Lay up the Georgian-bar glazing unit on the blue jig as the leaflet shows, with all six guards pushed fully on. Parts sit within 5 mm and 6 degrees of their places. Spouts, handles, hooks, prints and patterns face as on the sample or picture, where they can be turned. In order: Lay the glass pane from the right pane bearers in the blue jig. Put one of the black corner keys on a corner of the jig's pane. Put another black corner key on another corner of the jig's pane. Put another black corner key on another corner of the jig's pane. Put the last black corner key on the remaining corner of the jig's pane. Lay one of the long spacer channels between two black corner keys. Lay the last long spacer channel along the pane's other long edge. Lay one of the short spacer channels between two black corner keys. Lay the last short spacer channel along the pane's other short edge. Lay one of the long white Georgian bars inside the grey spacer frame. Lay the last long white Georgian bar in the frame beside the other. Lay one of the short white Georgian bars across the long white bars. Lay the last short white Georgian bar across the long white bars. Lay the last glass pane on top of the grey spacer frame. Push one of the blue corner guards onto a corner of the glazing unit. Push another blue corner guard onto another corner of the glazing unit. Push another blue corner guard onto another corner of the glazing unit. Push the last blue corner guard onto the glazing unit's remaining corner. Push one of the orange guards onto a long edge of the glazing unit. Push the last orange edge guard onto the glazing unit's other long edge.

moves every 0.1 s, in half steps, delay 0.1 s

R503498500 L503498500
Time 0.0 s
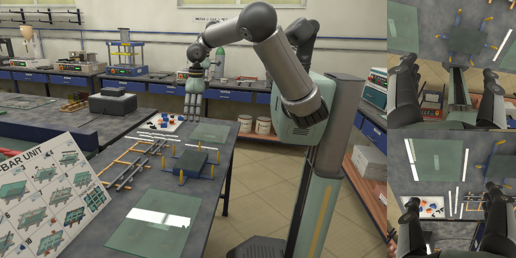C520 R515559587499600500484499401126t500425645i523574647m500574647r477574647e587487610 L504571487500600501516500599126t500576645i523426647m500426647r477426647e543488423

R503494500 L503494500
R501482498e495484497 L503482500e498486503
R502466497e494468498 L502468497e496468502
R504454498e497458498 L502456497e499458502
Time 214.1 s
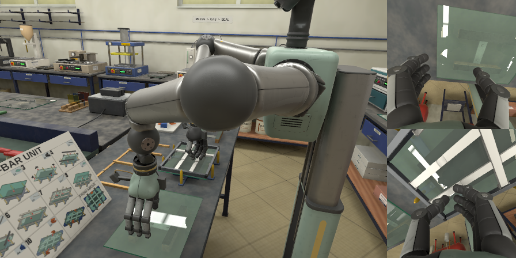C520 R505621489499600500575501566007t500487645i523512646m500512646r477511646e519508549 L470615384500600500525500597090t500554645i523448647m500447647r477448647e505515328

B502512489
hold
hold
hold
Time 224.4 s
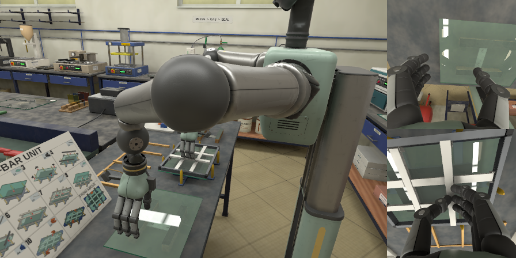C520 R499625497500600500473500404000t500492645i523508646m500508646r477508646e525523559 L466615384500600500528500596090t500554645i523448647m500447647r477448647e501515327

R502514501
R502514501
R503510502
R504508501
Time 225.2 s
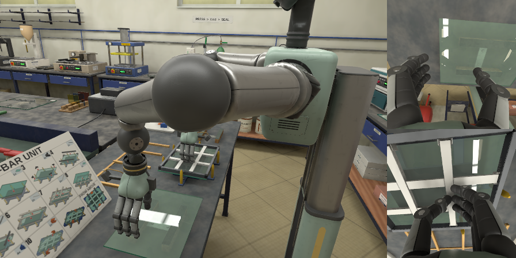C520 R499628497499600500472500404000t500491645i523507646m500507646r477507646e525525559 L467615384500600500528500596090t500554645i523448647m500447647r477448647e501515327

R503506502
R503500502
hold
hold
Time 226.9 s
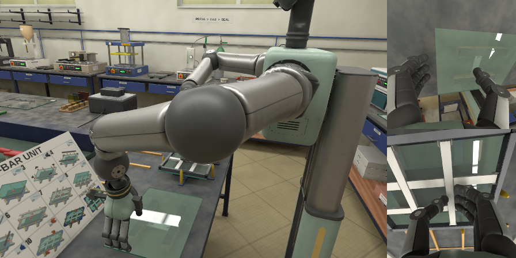C520 R499627497500600500473500404011t500485645i523514646m500514647r477514647e525525559 L460624383506597524526475593090t500554645i523448647m500447647r477448647e506524322

R503482502 L499506502
R504476498500494500500 L502502501
R503474492499488502500t500498500i500502500m500502500r500501500
R501476481497474500500t500495500i500505500m500505500r500505500
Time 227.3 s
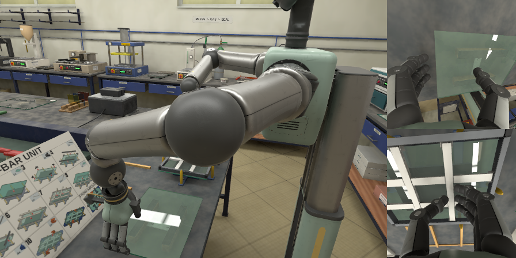C520 R499623497499600500476500403011t500485645i523514646m500514647r477514647e525523559 L459625383506596525526474593090t500554645i523448647m500447647r477448647e506524322

R501480474497460500500t500491500i500508500m500509500r500508500e489478485
R500482466496448502500t500489500i500510500m500511500r500511500
R498486457495438504500t500488500i500512500m500512500r500511500
R501490454495432504500t500488500i500512500m500512500r500512500 L504498501
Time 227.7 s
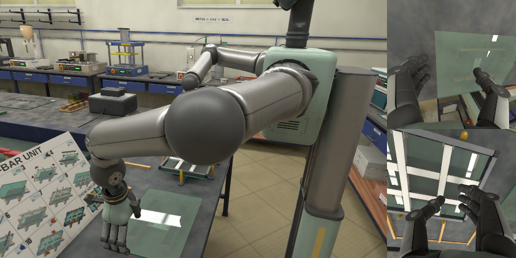C520 R499619489499600497515497401033t500474645i523525646m500525647r477525647e522518555 L459626383506597525526474593090t500554645i523448647m500447647r477448647e506524322

R501490454494432505500t500488500i500512500m500511500r500512500
R499492456495434507500t500488500i500512500m500511500r500512500
R499494456495432507500t500487500i500512500m500512500r500512500e484486471
R499496456495430507500t500487500i500512500m500512500r500512500
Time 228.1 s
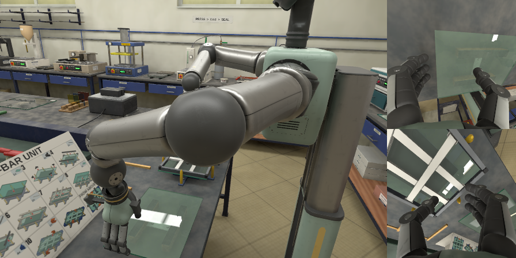C520 R498617478497600492562496421060t500461645i523539647m500539647r477539647e519516549 L459626383506597525526474593090t500554645i523448647m500447647r477448647e506524322

R499496456497432508500t500487500i500512500m500512500r500512500
R499496453496432509500t500488500i500510500m500511500r500510500
R499498456496432509500i500507500
R499500456496434509500e486490468
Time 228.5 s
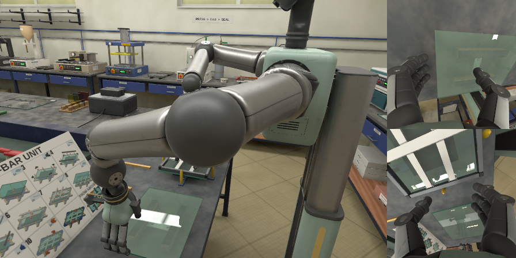C520 R497617469496599489590498457084t500449645i523551647m500551647r477551647e516515544 L459626383506597525526474593090t500554645i523448647m500447647r477448647e506525322

R499500456496432512500
R499502456496432512500
R501504454496432512500
R501504454498432513500
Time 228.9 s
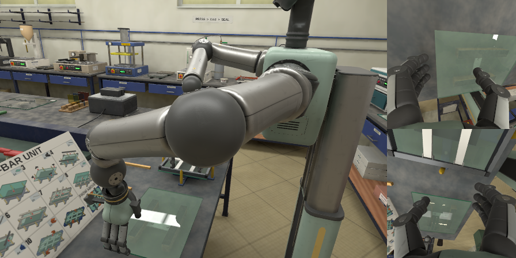C520 R497618458495599484599507513089t500446645i523553647m500553647r477552647e513513535 L459626383506597525526474593090t500554645i523448647m500447647r477448647e506524322

R499504456498434513500
R499506456497436515500e490492466
R501508457498434516500
R501508457498432516500
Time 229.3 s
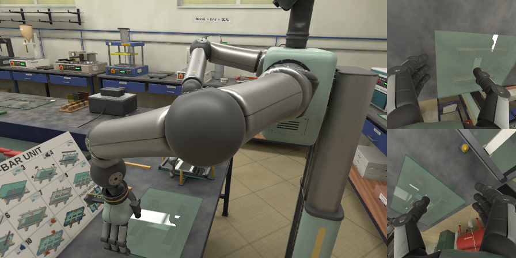C520 R496619447493598480579517559090t500445645i523553647m500553647r477552647e510511526 L459625383506597525526474593090t500554645i523448647m500447647r477448647e506524322

R499510456498434516500
R500514458498438516500
R499514463498444516500
R501514471499456512500
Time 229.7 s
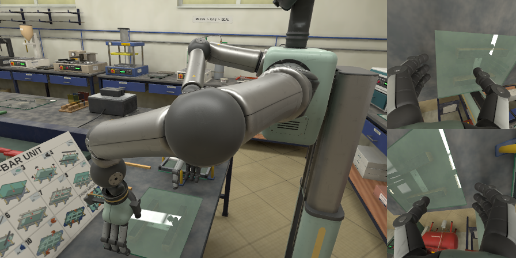C520 R496622438492597476541525588090t500445645i523553647m500553647r477552647e508512518 L459626383506597525526474593090t500554645i523448647m500447647r477448647e506524322

R502514480499470509500
R502510490498482506500
R502506497
R502502501
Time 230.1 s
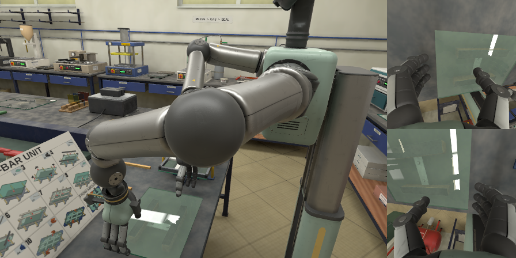C520 R495625435492596475526527593090t500445645i523553647m500553647r477552647e508513515 L459626383506597525526474593090t500554645i523448647m500447647r477448647e506524322

R503500502500500500500
hold
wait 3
L502498504
L504496505
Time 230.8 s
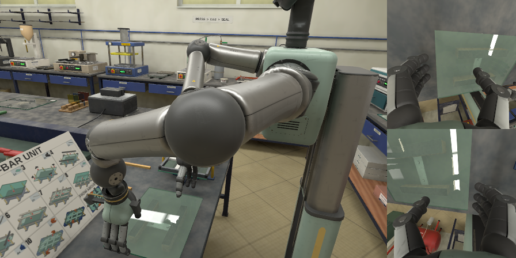C520 R496625435492596475526527593090t500445645i523553647m500553647r477552647e508513515 L459626383506597525526474593090t500554645i523448647m500447647r477448647e506524322

hold
hold
hold
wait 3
R502508501 L502508504
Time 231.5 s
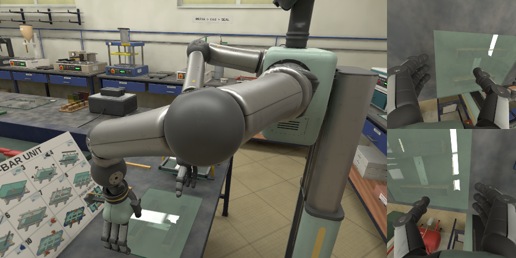C520 R496625435492596475526527593090t500445645i523553647m500553647r477552647e508513515 L459625383506597525526474593090t500554645i523448647m500447647r477448647e506524322

R500518500e498508486 L503518507
R500528497501500498500e496516485 L504528508500498500500
R498534496 L503534510
R500528493 L505530511502500501500
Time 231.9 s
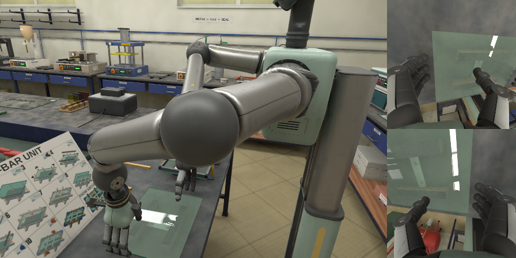C520 R495630434493597475526526593090t500445645i523553647m500553647r477552647e507515513 L459630384506596526525474593090t500554645i523448647m500447647r477448647e505525323

R501516491 L506516512
R498506489 L508506513500500500500
R496500488 L510500514
R495498489 L510498514
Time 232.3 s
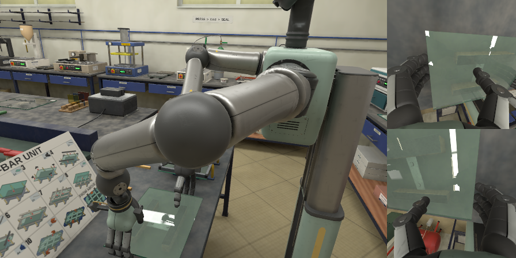C520 R494633432493597476526525593091t500445645i523554647m500554647r477554647e507519510 L460634387506596526526474593091t500554645i523446646m500446646r477446646e502526325

R497498490r500499500e499514502 L510498514
R497498493m500497500r500497500
Ri500495501m500495500r500495500 L507498507i500505501m500505501r500505501
Rm500494500r500494500 Li500506501m500507501r500507501
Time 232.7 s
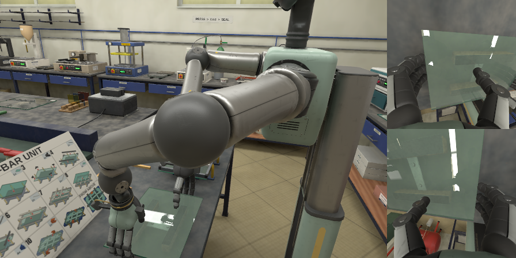C520 R494633431493597476526525593093t500446645i523557646m500557646r477557646e506521510 L460634388506597525526474593094t500554645i523442646m500442646r477442646e502527325

Ri500494501m500493500r500493500 Li500507501
Ri500493501 Li500508501m500508501r500508501
R499492494i500493501m500493501r500493501 L507494507i500509501m500509501r500509501
R499486494i500492501m500492501r500492501 L507488507i500510501m500510501r500510501
R498472496 L506474509i500510501m500510501r500510501
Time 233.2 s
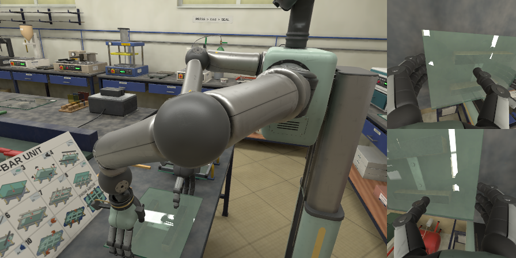C520 R494633431493597476526525593093t500445645i523556646m500556646r477556646e506520510 L461634388506597525526474593094t500554645i523443646m500443646r477443646e502527325

R500458500i500491501m500491501r500491501 L508458513i500510501m500511501r500510501
R504446508m500490501r500490501 L511446522i500511501r500511501
R506442519i500490500m500490501r500490501 L515444535
R508444537i500490500m500490501r500489501 L515446555i500511500m500511500
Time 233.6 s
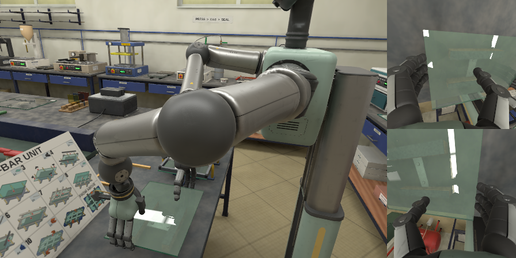C520 R495624435493597476526525593092t500445645i523555647m500555646r477555646e508513515 L461624390506597525526474593092t500555645i523445647m500445647r477445647e504524324

R512454555i500490500m500489501 L520454573r500511500
R515468572r500489501 L525468589m500511500
R520478583i500490501 L529478601i500510500e451486549
R521486588m500489501r500489501 L532488608r500510500e446484552
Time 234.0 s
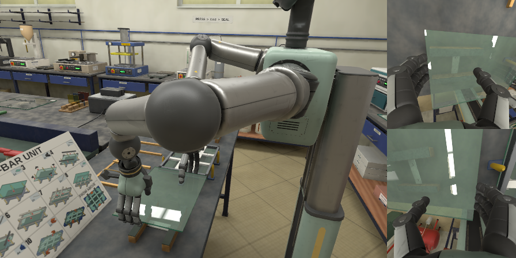C520 R499618451493597476527525593091t500445645i523554646m500554646r477554646e512507531 L465618406506597525526474593090t500555645i523447646m500447646r477447646e497521330

R523490589i500489501 L533492609e443488563
R523492592r500489501 L535494610e443494570
R523492589 L534494612r500510501e444496576
R521492591m500489500 L534494612e447500582
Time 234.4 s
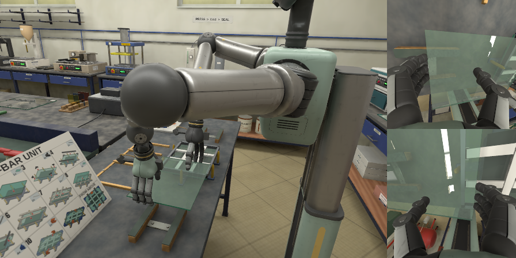C520 R504617472493597476527525593091t500445645i523554646m500554647r477553647e522505550 L470618427506597524526475593090t500555645i523447646m500447646r477447646e485520345

R520492593e568506592 L535494613e451500587
R523494589496498502500r500489500e578526594 L535494610i500509501e458502590
R523494589i500489500e590538595 L535494613e459504596
R521494588e593532583 L534492612506500499500m500510501e465504598
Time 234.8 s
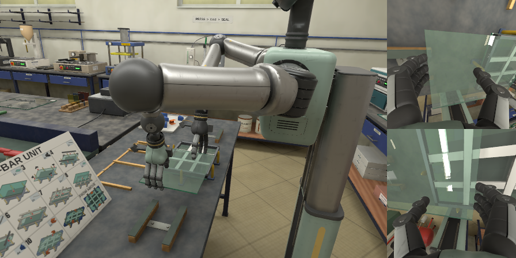C520 R509617494493597476526525593090t500445645i523553647m500553647r477553647e539509571 L475618448506597524526475593091t500555645i523447646m500447646r477446647e476520364

R520494590e599534575 L534494612
R521494588e599528560 L535494610
R521494585e599528550 L536494609
R520496580i500490501e591530537 L533494602r500512501
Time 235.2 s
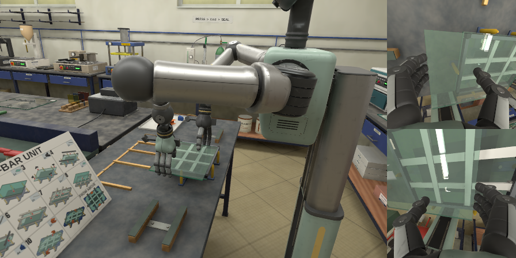C520 R514617513493597475527525593090t500445645i523553646m500553647r477553647e556514582 L480618467506597524526475593091t500555645i523446647m500446647r477446647e472520379

R517500573e579524526 L531498595m500511501
R511502554499498502500 L525502576i500511501m500512501r500512500
R506502533 L520502555
R501502513 L515502535r500512500
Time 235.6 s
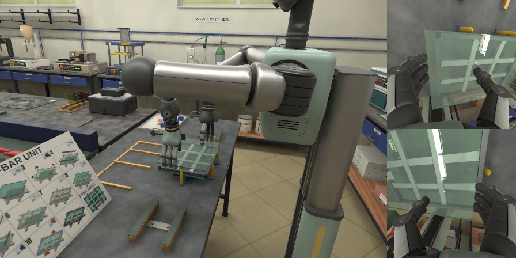C520 R518619530493597476527525593090t500445645i523553647m500553646r477553646e576519590 L484619484506597524526475593090t500554645i523447647m500447647r477447647e471523399

R497502498 L512500521r500512500
R494498491 Li500510500m500511500
Ri500489501r500489501
hold
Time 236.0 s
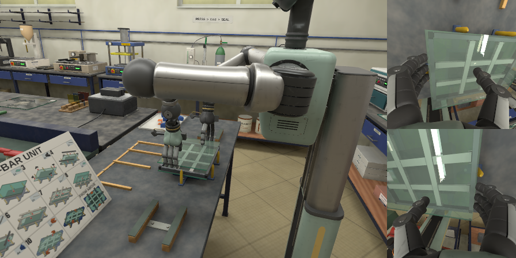C520 R518620532494597476527525593090t500445645i523553647m500553646r477553647e577520590 L484620485506597524526475593090t500555645i523447647m500447647r477447646e471523400

Li500510500m500511500
Rm500489501
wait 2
Ri500488500
Rm500488500
Rr500488500 Li500509500
hold
Lr500512501
hold
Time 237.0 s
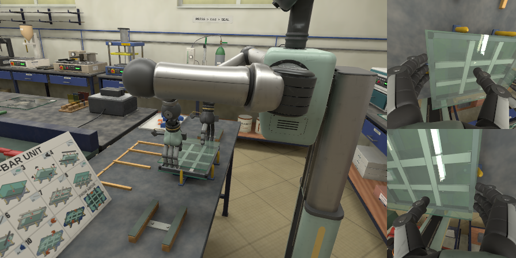C520 R518620532494597476527525593090t500445645i523553647m500553647r477553647e577520590 L484620486506597524526475593090t500555645i523447646m500447647r477447646e471523400

Lr500512501
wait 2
R494496488 L510496510
R494498488 L511500508506498499500
R495504487498496503500r500490500 L511506508
R493510485 L511510508
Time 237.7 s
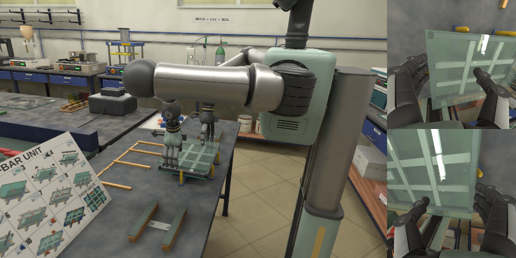C520 R518621532494597476527525593089t500445645i523552646m500553647r477553647e577520590 L484621485505597525526474593090t500555645i523447646m500447646r477447647e471525400

R493512485e490516500 L510512510503498500500
R495510487e494518501 L509510511
R495508489i500490501m500490501e494516498 L509506511
R495502487e493506500 L510502510
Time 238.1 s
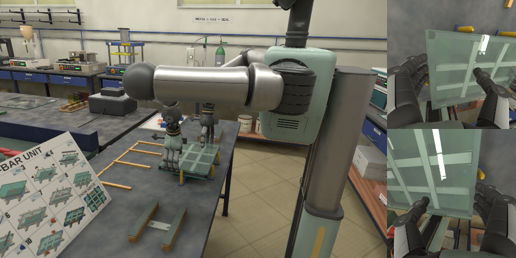C520 R518625532494597476526525593090t500445645i523553646m500553646r477553646e576524590 L484625485505597525525475593090t500555645i523447646m500447646r477447647e471527401

R495496487e491498499
Re492502497 Li500509501
Rr500490501
R495496487 L509496511m500510501
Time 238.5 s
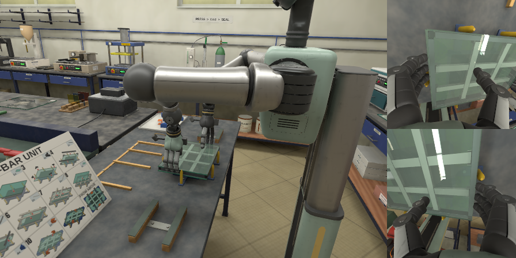C520 R518625532493597476526525593090t500445645i523553647m500553647r477553646e576524590 L484626485505597525525475593090t500555645i523448646m500447646r477447647e471527401

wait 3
Li500508501
Lr500512500
hold
hold
R495496489 L509496509i500508500
R496496492 L508496506
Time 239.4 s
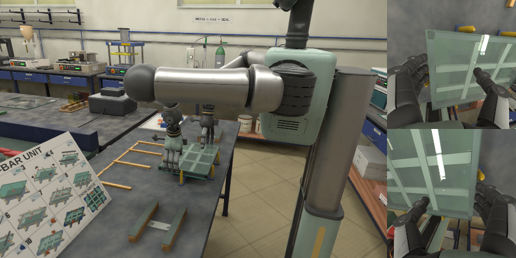C520 R518625532494597476526524593090t500445645i523553647m500553647r477553647e576524590 L484626485505597525525475594090t500555645i523447647m500447647r477447646e471527401

R498496496m500490500 L505496503
R500496500 L504496501
R500496503i500492500r500492500 L502496497m500508501r500510501
R503496507t500502500i500497500m500496500r500497500 L500496493t500498500i500504500m500504500r500506500
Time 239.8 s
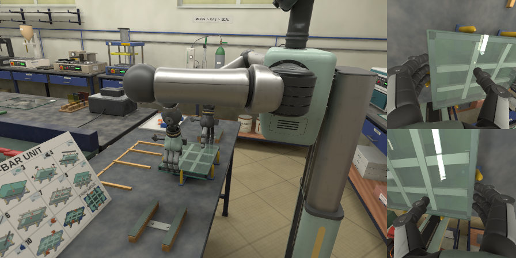C520 R519625533493597476526525593087t500445645i523550647m500550647r477550647e578524590 L484626485505597525525474593088t500555645i523450647m500450647r477450646e471527400

R504492508t500505500i500502500m500501500r500502500 L501494488t500495500i500499500m500499500r500501500
R503488510t500506500i500504500m500503500r500504500 L500490486t500494500m500497499r500498500
R501482506503500500500t500506500m500504500 L501482488497500500500t500495500i500497500m500496499r500497500
R497478500507500497500t500502500i500499500m500499500r500499500 L505478493494500501500t500501500i500501500m500499500r500501500
